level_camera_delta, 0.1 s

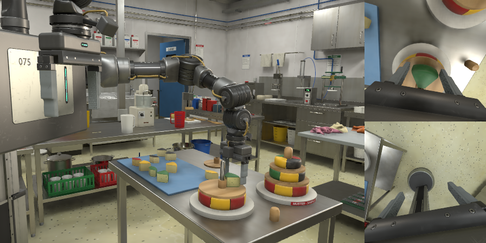R -192 57 523, 0 100 0, -29 0 -96, 110. L 189 348 981, 0 100 0, 56 0 -83, 75. Base. Camera 439, 0 15 99, 100 -2 0

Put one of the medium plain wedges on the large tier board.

R500500500 L500497501500500500500 B500500500
